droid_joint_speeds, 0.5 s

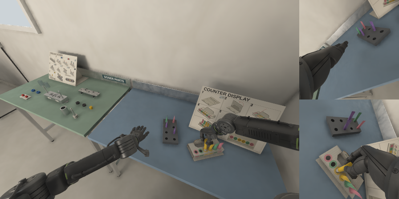R joints 60 82 -92 104 74 -42 14, 403 -402 86, -32 -4 -95, 92 23 -32, 2, tips 12 31 104, 19 45 105, 5 46 105, -9 35 47, -18 35 43. L joints 44 22 -75 108 14 -72 55, 463 -41 113, 8 -3 -100, -90 43 -9, 25, tips 46 -87 62, 23 -121 81, 4 -129 86, -15 -122 82, -33 -103 71. Torso joints 861. Base. Camera 137 -21 691, 74 -17 -65, -22 -98 0

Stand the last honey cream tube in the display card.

[-0.32, 0.20, -0.11, 0.24, -1.56, 0.70, 1.31, 1.00, 0.000, 0.000, 0.000, 0.000, 0.000, 0.000, 0.000, 0.000, 0.000, 0.000, 0.000, 0.000, 0.000, 0.000, 0.000, 0.00, 0.00, 0.00, -0.01, 0.00, 0.00, 0.00, 0.69, 0.000, 0.000, 0.000, 0.000, 0.000, 0.000, 0.000, 0.000, 0.000, 0.000, 0.000, 0.000, 0.000, 0.000, 0.000, 0.000, 0.000, 0.000, 0.000]
